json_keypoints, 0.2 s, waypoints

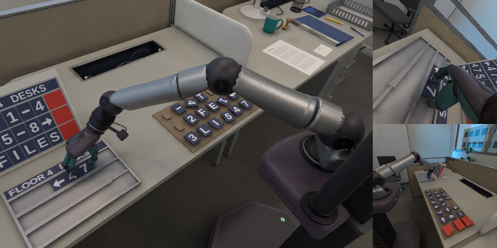R 434 627 24, -3 12 -99, -22 97 13, 48, tips 15 15 124, 24 78 125, 7 78 125, -10 40 66, -22 40 59. Base. Camera -141 657 794, 56 -41 -72, -49 -86 10
{"arm": {"points": [437.5, 612.1, 142.9, 441.7, 593.9, 19.6, 426.5, 659.7, 28.2], "thumb": [14.8, 15.1, 124.3], "index": [23.5, 78.0, 125.2], "middle": [6.5, 78.3, 125.1], "ring": [-9.6, 40.5, 66.3], "little": [-21.7, 39.6, 59.0]}, "base": [0.0, 0.0, 0.000]}

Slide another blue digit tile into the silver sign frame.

{"arm": {"points": [440.4, 584.7, 176.0, 442.9, 565.0, 52.8, 435.3, 632.6, 60.9], "thumb": [14.8, 15.7, 124.3], "index": [23.5, 78.2, 125.2], "middle": [6.5, 78.1, 125.3], "ring": [-9.6, 40.5, 66.4], "little": [-21.3, 39.6, 58.2]}, "base": [0.2, 0.2, 0.000]}
